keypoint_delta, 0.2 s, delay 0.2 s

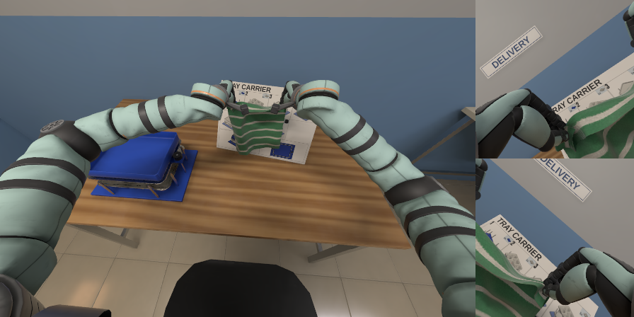R 148 299 475, -10 88 47, 10 -46 88, 0, tips 12 31 104, 17 40 105, 4 34 104. L -19 299 488, 22 85 49, 0 50 -87, 0, tips 12 -26 104, 17 -37 104, 4 -37 105. Base. Head 4 44. Camera 582, -1 78 62, 100 1 0

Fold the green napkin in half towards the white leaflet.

R502500500t503519492i498486493m500497498 L510500497481501507474501506t502482494i499511494m501505497 B500500500 E499500
